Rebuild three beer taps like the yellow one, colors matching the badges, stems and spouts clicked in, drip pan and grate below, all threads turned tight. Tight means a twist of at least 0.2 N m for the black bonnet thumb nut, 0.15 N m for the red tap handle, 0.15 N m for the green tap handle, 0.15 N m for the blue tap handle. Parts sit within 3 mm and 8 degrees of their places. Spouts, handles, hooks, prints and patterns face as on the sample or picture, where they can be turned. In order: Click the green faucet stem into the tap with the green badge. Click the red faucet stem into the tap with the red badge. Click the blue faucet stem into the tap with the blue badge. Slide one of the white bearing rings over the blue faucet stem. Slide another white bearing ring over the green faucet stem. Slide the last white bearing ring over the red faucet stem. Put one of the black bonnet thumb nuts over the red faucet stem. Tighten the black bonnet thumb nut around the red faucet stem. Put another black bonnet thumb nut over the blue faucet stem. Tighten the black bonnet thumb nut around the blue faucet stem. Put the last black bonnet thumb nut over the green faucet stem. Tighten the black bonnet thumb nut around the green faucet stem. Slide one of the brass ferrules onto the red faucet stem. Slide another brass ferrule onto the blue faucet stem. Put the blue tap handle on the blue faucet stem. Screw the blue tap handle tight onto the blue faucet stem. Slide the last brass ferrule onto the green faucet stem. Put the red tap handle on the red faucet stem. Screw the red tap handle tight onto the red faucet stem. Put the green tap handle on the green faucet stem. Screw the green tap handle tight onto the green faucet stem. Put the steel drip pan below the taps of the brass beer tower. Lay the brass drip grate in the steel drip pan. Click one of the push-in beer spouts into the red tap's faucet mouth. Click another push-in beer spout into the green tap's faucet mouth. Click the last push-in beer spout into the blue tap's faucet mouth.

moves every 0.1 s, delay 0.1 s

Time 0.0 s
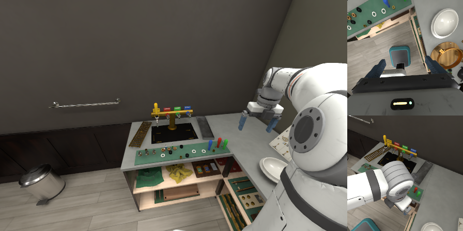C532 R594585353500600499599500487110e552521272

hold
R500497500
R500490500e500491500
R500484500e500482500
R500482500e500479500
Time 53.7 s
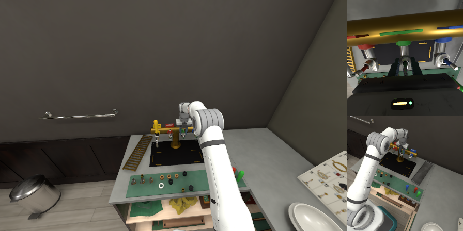C532 R521651423500600499600500509034e532561337

hold
hold
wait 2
R500494499
R500485499
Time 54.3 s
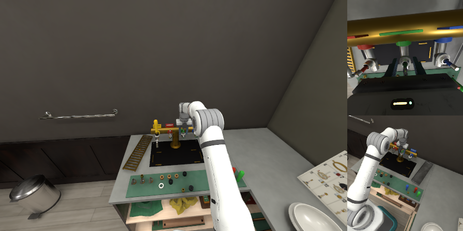C532 R521651423500600499600500509042e532561337

R500471500
R499464497500500500503
R491478483
R483499467
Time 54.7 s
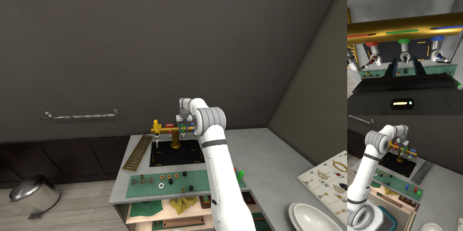C532 R521641423500600499600500509042e533558334

R478518458
R477528457
R477533457
R477532457
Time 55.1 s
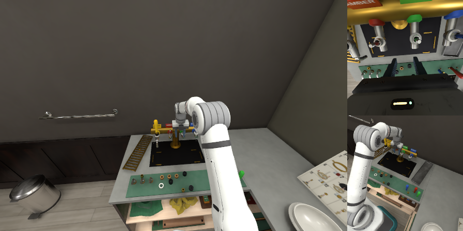C532 R513646407500600499600500509045e529548325

R477532457
R477532457
R477532457
R477532457
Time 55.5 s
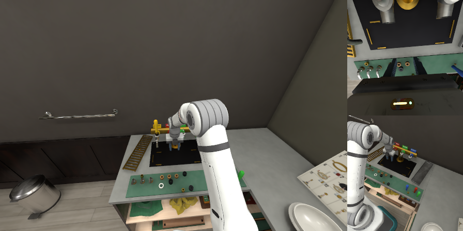C532 R503660389500600499600500509045e524544319

R478533457
R478533457
R477533457
R477532457
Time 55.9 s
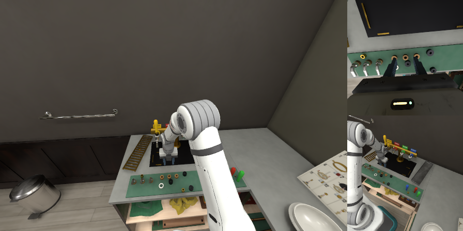C532 R494674370501600499600499509045e517544316

R479529461
R483525467
R488518476
R492511485
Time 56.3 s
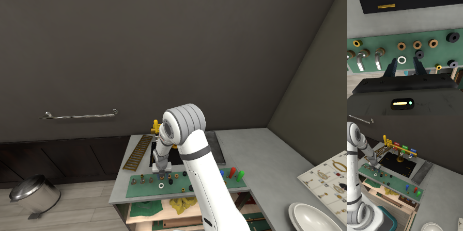C532 R485687354501600499600499509045e508547315

R496505493
hold
hold
hold
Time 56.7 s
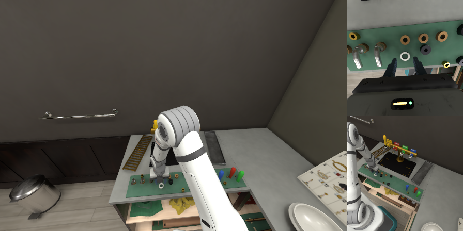C532 R483690350501600499600500509045e505548315

R500504500
R500509500
R500515500
R500518500
R500516499
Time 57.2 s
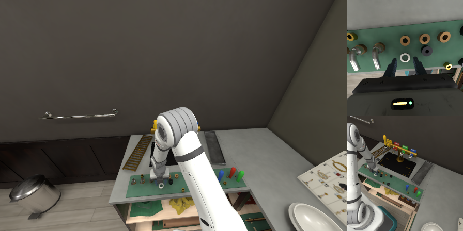C532 R483693350500600499600500509045e504551317

R500511500
R500506500
hold
hold
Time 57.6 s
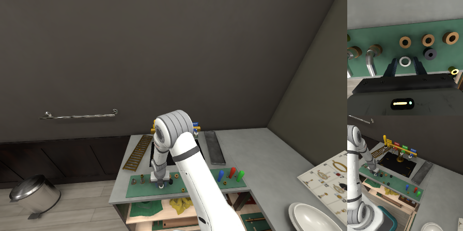C532 R483699350500600499600500509045e502554320

R500499499500500500460
R500500500500500500460
R500500500500500500460
hold
R500500500500500500464
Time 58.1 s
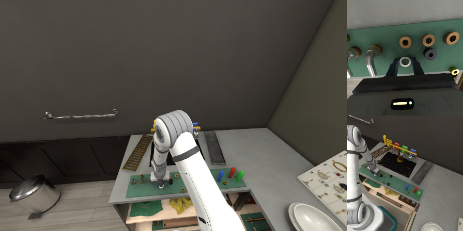C532 R482699350500600499600500509032e502555320

hold
hold
hold
R500493500
R500484501
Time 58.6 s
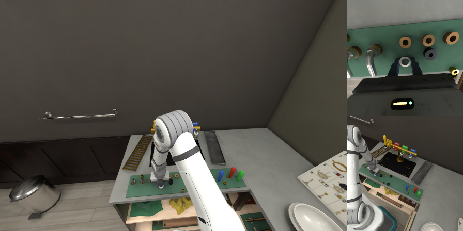C532 R482698350500600499600500509030e502554320

R502472507
R504462517
R506458530
R508460540
